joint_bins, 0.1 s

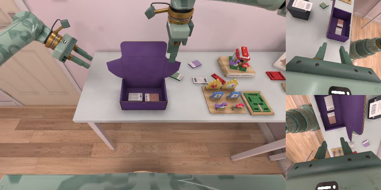R joints 107 23 -100 83 136 -105 2, 511 -103 306, -1 0 -100, 100 0 -1, 44. L joints 72 43 -65 62 144 -97 -47, 561 240 229, -2 -69 -72, -100 -1 4, 42. Torso joints 404. Base. Head 0 55. Camera 117 0 610, 57 0 -82, 0 -100 0

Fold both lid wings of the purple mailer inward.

122 127 130 111 123 127 113 93 128 118 129 115 128 127 123 98 128 128 128 128 128 128
